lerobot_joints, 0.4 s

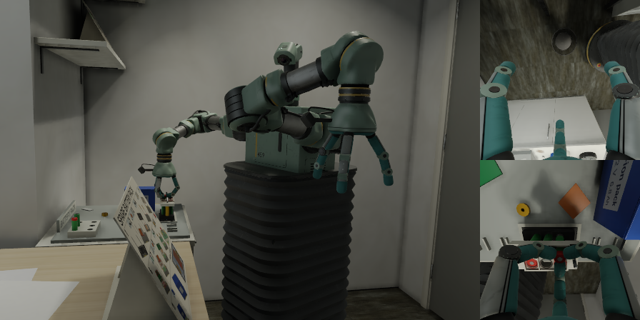R joints 83 99 -99 130 -127 92 -31, 258 -468 90, 0 0 -100, -81 -58 0, 13, tips 0 -15 131, 13 7 132, -12 7 132. L joints 99 1 65 106 17 143 101, 330 500 334, 0 0 -100, 0 -100 0, 142, tips 0 82 147, 71 -41 147, -71 -41 147. Torso joints 321. Base. Camera 971 996 470, -59 -79 -13, -80 60 3
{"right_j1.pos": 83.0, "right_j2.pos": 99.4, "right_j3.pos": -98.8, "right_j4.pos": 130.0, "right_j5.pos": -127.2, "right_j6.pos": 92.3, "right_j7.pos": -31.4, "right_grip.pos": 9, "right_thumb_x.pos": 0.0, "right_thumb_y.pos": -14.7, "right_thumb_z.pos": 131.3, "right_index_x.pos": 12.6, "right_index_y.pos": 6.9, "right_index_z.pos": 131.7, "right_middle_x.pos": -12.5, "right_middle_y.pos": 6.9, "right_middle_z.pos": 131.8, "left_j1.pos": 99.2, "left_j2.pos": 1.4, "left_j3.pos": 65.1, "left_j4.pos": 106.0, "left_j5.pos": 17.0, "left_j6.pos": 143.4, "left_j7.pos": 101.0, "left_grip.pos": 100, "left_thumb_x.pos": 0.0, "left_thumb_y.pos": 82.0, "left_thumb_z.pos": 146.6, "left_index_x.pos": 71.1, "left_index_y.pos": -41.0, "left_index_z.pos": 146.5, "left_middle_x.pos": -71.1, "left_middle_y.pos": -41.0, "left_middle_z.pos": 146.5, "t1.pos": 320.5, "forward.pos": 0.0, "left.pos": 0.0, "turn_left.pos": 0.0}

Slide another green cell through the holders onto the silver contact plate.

{"right_j1.pos": 83.0, "right_j2.pos": 99.4, "right_j3.pos": -98.9, "right_j4.pos": 130.0, "right_j5.pos": -127.2, "right_j6.pos": 92.1, "right_j7.pos": -31.3, "right_grip.pos": 12, "right_thumb_x.pos": 0.0, "right_thumb_y.pos": -16.9, "right_thumb_z.pos": 131.5, "right_index_x.pos": 14.8, "right_index_y.pos": 7.9, "right_index_z.pos": 131.9, "right_middle_x.pos": -14.5, "right_middle_y.pos": 7.9, "right_middle_z.pos": 131.9, "left_j1.pos": 99.2, "left_j2.pos": 1.4, "left_j3.pos": 65.1, "left_j4.pos": 106.0, "left_j5.pos": 17.0, "left_j6.pos": 143.5, "left_j7.pos": 101.0, "left_grip.pos": 100, "left_thumb_x.pos": 0.0, "left_thumb_y.pos": 82.0, "left_thumb_z.pos": 146.6, "left_index_x.pos": 71.1, "left_index_y.pos": -41.0, "left_index_z.pos": 146.5, "left_middle_x.pos": -71.1, "left_middle_y.pos": -41.0, "left_middle_z.pos": 146.5, "t1.pos": 320.5, "forward.pos": 0.0, "left.pos": 0.0, "turn_left.pos": 0.0}
